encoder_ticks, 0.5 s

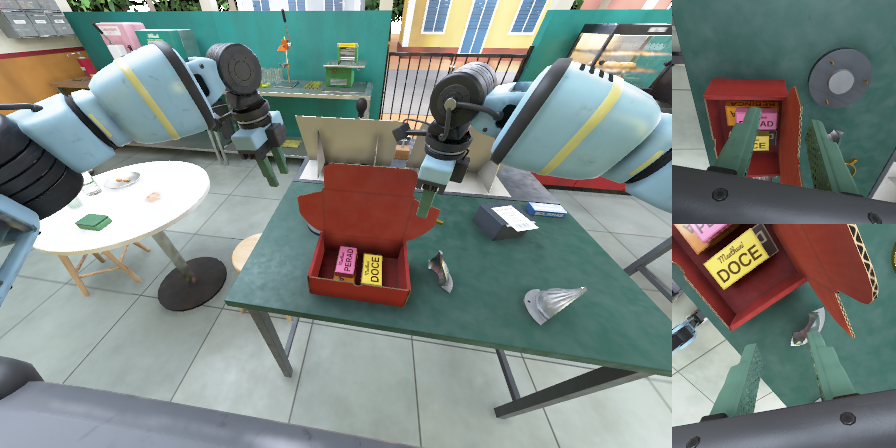R joints 120 24 -89 81 -85 96 -12, 557 -126 1101, 8 -3 -100, 93 -36 8, 40. L joints -59 147 92 73 100 -91 -60, 598 204 1122, 9 -16 -98, 97 -19 12, 40. Torso joints 464. Base. Head 8 42. Camera 160 11 1388, 73 10 -67, 13 -99 0
3418,2325,1036,2973,1078,3141,1916,40,1375,3716,3099,2881,3189,1010,1363,40,464,0,0,2048,2134,2530

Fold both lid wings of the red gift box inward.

3423,2306,1039,2873,1090,3172,1773,40,1375,3716,3096,2883,3189,1014,1362,40,465,0,0,2048,2133,2530
